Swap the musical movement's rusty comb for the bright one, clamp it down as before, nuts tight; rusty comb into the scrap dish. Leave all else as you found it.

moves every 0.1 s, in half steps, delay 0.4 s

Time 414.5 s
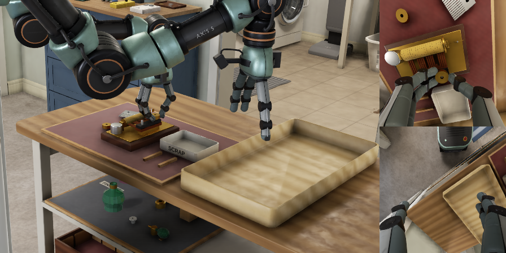C521 R531609536500600500474499597126t500425646i512574647m488574647e456578516 L480653655500600500584500554017t500518645i512483647m488484647e401588630

L493500503500390498500
L492502502500388500500
L492502502500388500500
L494502499500390500500
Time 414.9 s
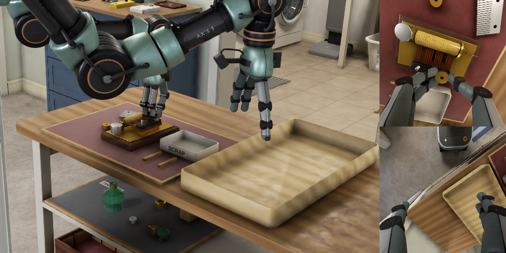C521 R531609536500600500474499597126t500425646i512574647m488574647e456578516 L480653655500600500527500596017t500518645i512483647m488485646e401588630

L494502499500390500500
L494500499500390500500
L493500497500390500500
L493502497500388500500
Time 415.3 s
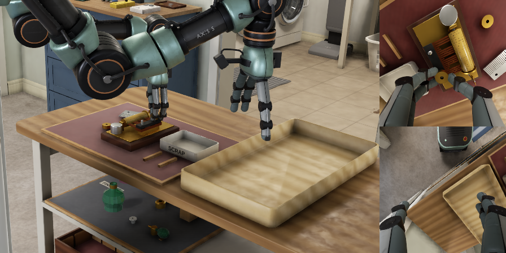C521 R531609536500600500474499597126t500425646i512574647m488574647e456578516 L479653655500600500447500585017t500517645i512483646m488485646e401588630

L495502497500390498500
L495500497500390498500
L495500497500388500500
L497502496500388500500
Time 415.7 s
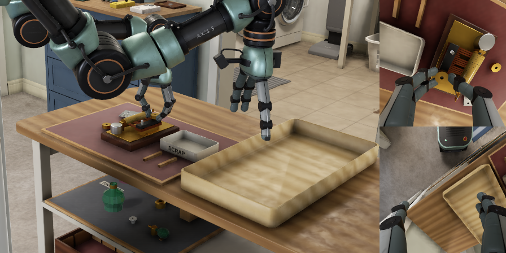C521 R531609536500600500474499597126t500425646i512574647m488574647e456578516 L479653655499600500404499528017t500517645i512483646m488484646e401588630

L498502498500390500500
L498500498500390498500
L500502498500388498500
L500502500500390500500
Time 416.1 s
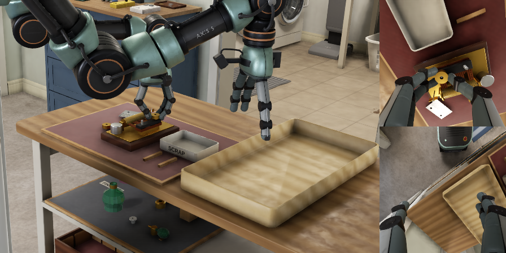C521 R531609536500600500474500597126t500425646i512574647m488574647e456578516 L479653654499600500415500448017t500517645i512483647m488484647e400588630

L500500500500388500500
L500502500500390498500
L500502502500388498500
L498500502500390500500
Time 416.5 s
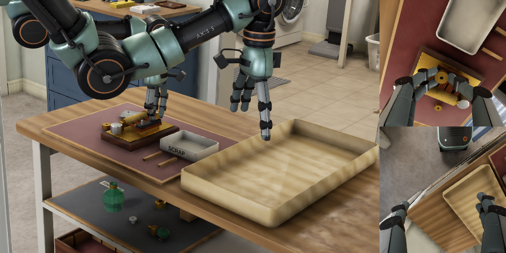C521 R531609536500600500474500597126t500425646i512574647m488574647e456578516 L479653654500600500481500402017t500517645i512483647m488484647e400588630

L498500502500390500500
L498502502500390500500
L499502504500388500500
L497500505502396500500
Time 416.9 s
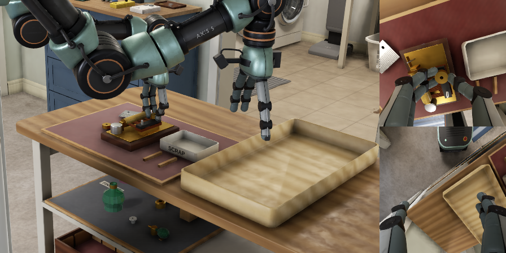C521 R531609536500600500474500597126t500425646i512574647m488574647e456578516 L479653654500600500568500427017t500517645i512483647m488484647e401588630

L496500503502436498500
L496502503500476498500
hold
hold
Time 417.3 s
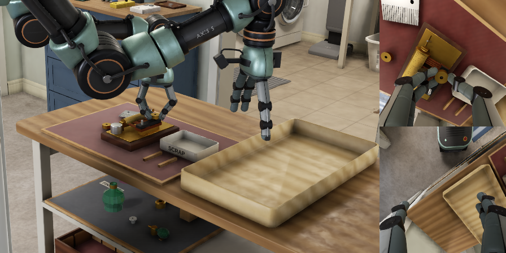C521 R531609536500600500474499597126t500425646i512574647m488574647e456578516 L480653654499600500600501498017t500517645i512483647m488484647e402588630

Lt500491497i500508498m500507498
L496500503500508500500t500497499i500503499m500503499
L496500501500546500500t500501500i500499500m500499500
L496502501500588500500t500502500i500498500m500498500
L496502501500608500500t500503500i500497500m500497500
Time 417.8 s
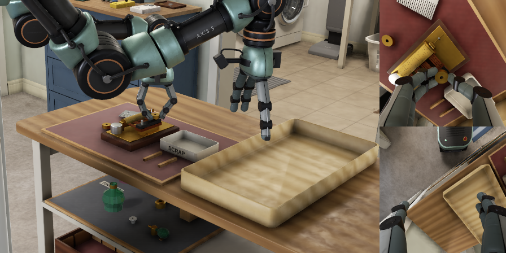C521 R531609536500600500474499597126t500425646i512574647m488574647e456578516 L480653654500600500600500508017t500517645i512483647m488484647e401588630

L496502501500610500500t500503500i500497500m500496500
L494502501500612500500
L494502501498610500500
L494502501498608500500t500501500m500498500
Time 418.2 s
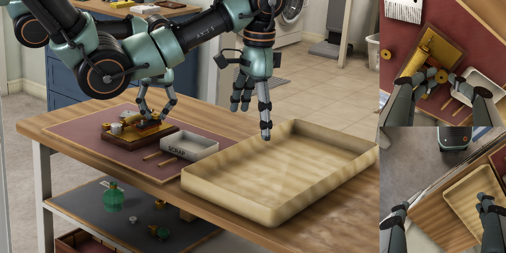C521 R531609536500600500474499597126t500425646i512574647m488574647e456578516 L480653654500600500597500474020t500519645i512480647m488483647e401588630

L494500501500610500500t500501500
L492500502500610500500t500501500
L494502501500610500500
L494502503500608500500
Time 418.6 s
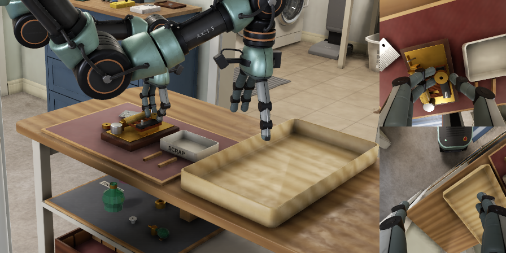C521 R531609536500600500474499597126t500425646i512574647m488574647e456578516 L480653654499600500536500407026t500522645i512478647m488479647e401588630

L494502503498608500500
L495502505498608500500
L495502505500610500500
L495500505500610500500
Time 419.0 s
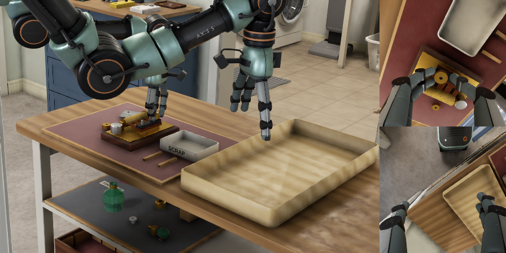C521 R531609536500600500474499597126t500425646i512574647m488574647e456578516 L479653654499600501464501407028t500522645i512478647m488478647e401588629

L496500503498612500500
L496502503498610500500
L497502505500610500500
L497502505500610500500
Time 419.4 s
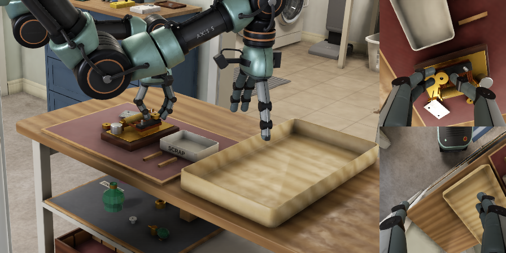C521 R531609536500600500474499597126t500425646i512574647m488574647e456578516 L479653654500600501407500462028t500523645i512478647m488478647e400588630

L496502503500608500500
L498502502500610500500
L498502502498612500500
L498500502498612500500
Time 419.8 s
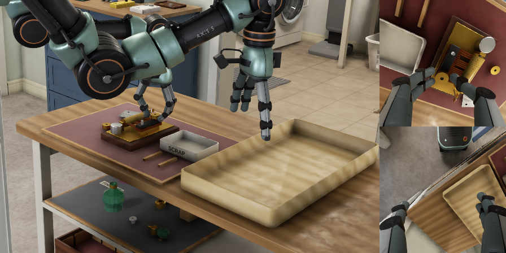C521 R531609536500600500474499597126t500425646i512574647m488574647e456578516 L479653655499600500410499544028t500523645i512478647m488478647e401588630

L496502503500612500500
L498502502500612498500
L498502500500608500500
L498500500500608500500
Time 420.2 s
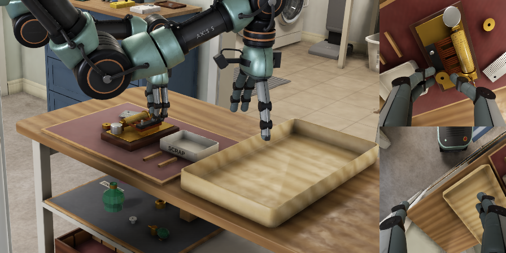C521 R531609536500600500474499597126t500425646i512574647m488574647e456578516 L479653655499600500471500596028t500523645i512478647m488478647e401588630

L498502500500602500500
L496502503500564500500
L496502503500522500500
hold
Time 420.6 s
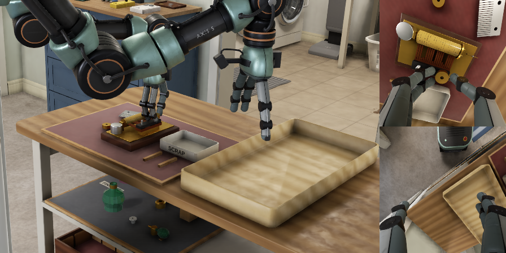C521 R531609536500600500474499597126t500425646i512574647m488574647e456578516 L480653655500600501560500580028t500523645i512478647m488478647e401588630

hold
Lt500496500i500506499m500505499
Lt500495500m500506499
Li500506500m500506500
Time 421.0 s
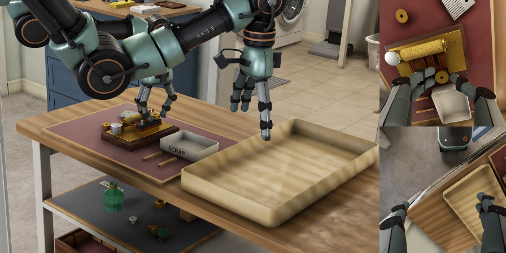C521 R531609536500600500474499597126t500425646i512574647m488574647e456578516 L480653655500600501586500551028t500523645i512478647m488478647e402588630

Lt500495500i500501500m500505500
Lt500499500m500499500
L496502503500490500500t500495498i500505498m500503498
L494502503500452500500t500490496i500509497m500507497
L494502503500412498500t500491496i500508497
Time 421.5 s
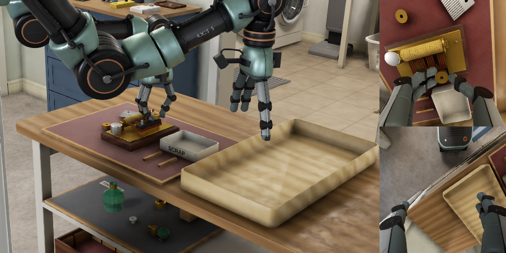C521 R531609536500600500474499597126t500425646i512574647m488574647e456578516 L480653655500600501586500551020t500519646i512481647m488482647e402588630

L494502503500394498500i500508498
L493500503500388500500
L492500502500390500500
L494502501500390500500t500491497m500505499
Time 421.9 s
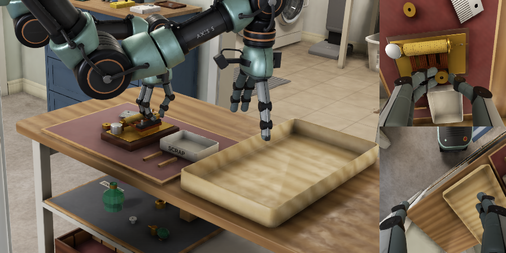C521 R531609536500600500474499597126t500425646i512574647m488574647e456578516 L480653655499600501571500570018t500517645i512482647m488483646e402588630

L494500501500390500500t500490496i500508497m500506498
L492500502500388498500t500491497i500507498m500505499
L494502499500390498500
L494500499500392500500t500490496i500508497m500506498
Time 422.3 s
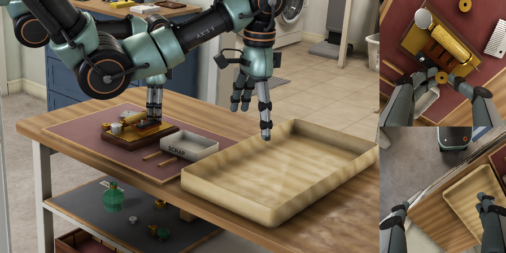C521 R531609536500600500474499597126t500425646i512574647m488574647e456578516 L480653655500600500497500600017t500518645i512483647m488484646e401588630

L494500499500390500500t500491497i500507498m500505498
L496502499500388500500t500490496i500508497m500506498
L495500497500388500500t500489496i500509497m500507498
L495500497500390500500t500487495i500510496m500508497
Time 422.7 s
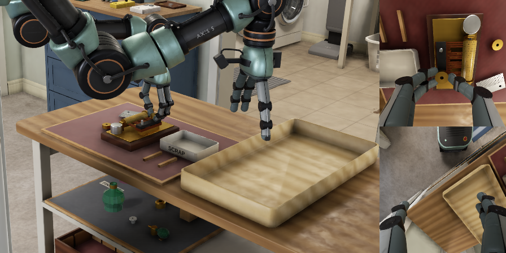C521 R531609536500600500474499597126t500425646i512574647m488574647e456578516 L479653655500600500424500565017t500518645i512483647m488484646e400588630

L498502498500388498500
L498500498500388498500
L498500498500392500500
L500500498500388500500
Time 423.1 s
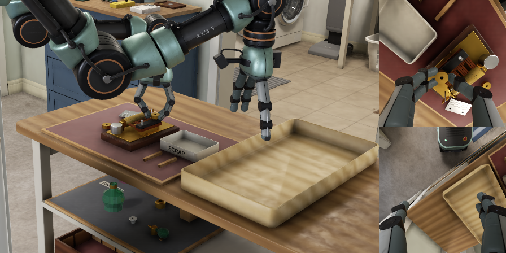C521 R531609536500600500474499597126t500425646i512574647m488574647e456578516 L479653655499600500401499488017t500517645i512483647m488484646e401588630

L500500500500388500500
L500500500500390498500
L500500500502390498500
L500500502502390500500
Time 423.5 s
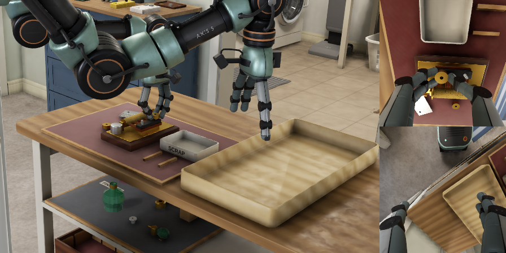C521 R531609536500600500474499597126t500425646i512574647m488574647e456578516 L479653654499600500452500412017t500517645i512483646m488484646e401588630

L500500502500390500500
L498500502500390498500
L499500504500388498500
L499500504500388500500
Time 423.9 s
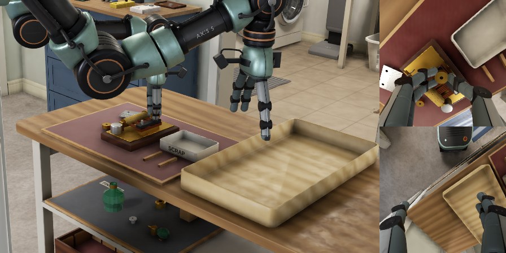C521 R531609536500600500474500597126t500425646i512574647m488574647e456578516 L479653654500600501522501402017t500517645i512482646m488484646e401588630

L497500505500390500500
L497500505502394500500t500493497i500508497m500506498
L496500503502434500500
L496500503500478500500
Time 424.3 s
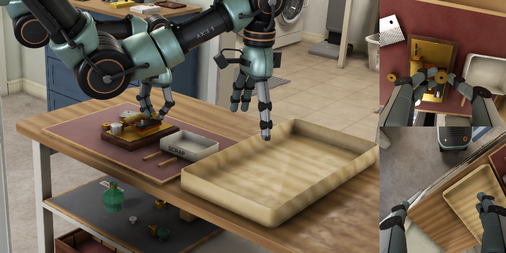C521 R531609536500600500474499597126t500425646i512574647m488574647e456578516 L480653654499600500591500459017t500517645i512482646m488484646e401588630

Lt500492497
hold
Lt500494498i500506498m500504499
Lt500498500i500502500m500501500
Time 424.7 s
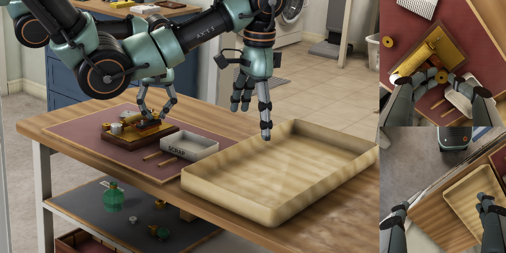C521 R531609536500600500474499597126t500425646i512574647m488574647e456578516 L480653654499600500600501508017t500517645i512482646m488484646e402588630

L496502503500508498500t500501500i500499500m500499500
L496502501500546498500t500502500i500498500m500498500
L496502501500586500500t500504500i500497500m500497500
L496502501500606500500
L494502501500610500500
L494502501500608500500
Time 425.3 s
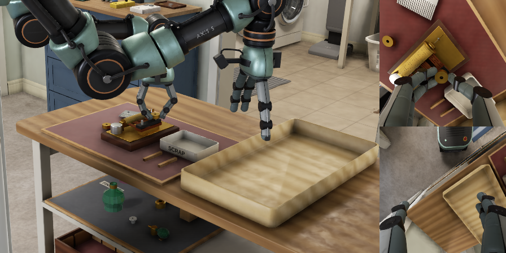C521 R531609536500600500474499597126t500425646i512574647m488574647e456578516 L480653654500600500600500506019t500518645i512481647m488483646e402588630

L494502501500610500500
L494502501500610500500m500499500
L494502501498608500500t500501500
L494500501498608500500m500499500
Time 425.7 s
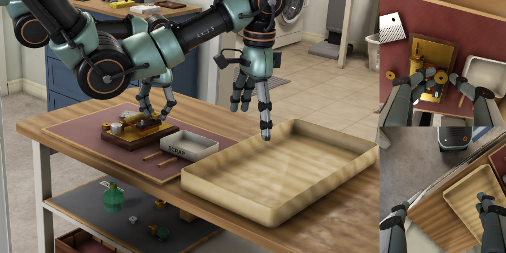C521 R531609536500600500474499597126t500425646i512574647m488574647e456578516 L480653654500600500579500438025t500522646i512479647m488480647e401588630

L494500503500610500500m500499500
L493502503500608500500
L494502503500606500500
L494502503500610500500
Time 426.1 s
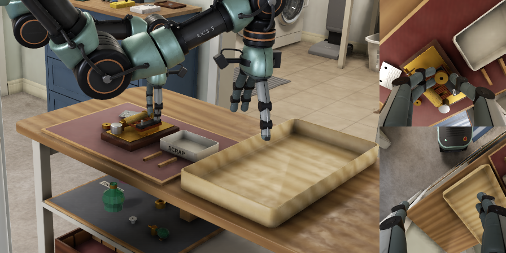C521 R531609536500600500474499597126t500425646i512574647m488574647e456578516 L479653654500600500498500400027t500522646i512478647m488479647e401588630

L494502503500610500500
L494502503500610500500
L497500505498602500500
L496502503498564500500
